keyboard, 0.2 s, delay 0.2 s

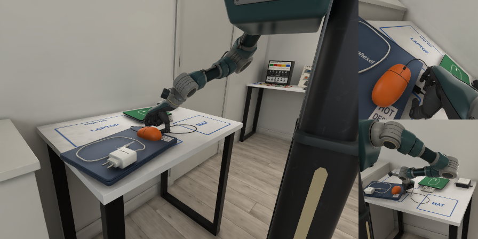R -79 268 668, -3 100 -6, -88 0 48, 29, tips 16 17 109, 16 78 110, 6 44 74, -10 41 64, -22 40 58. Base. Camera 1027, 1 30 95, 100 -5 0

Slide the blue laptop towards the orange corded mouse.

> d12 r19 s15 i2 q8 j1 z37 thumb 1 -10 0 index 0 10 0 little -1 -1 0
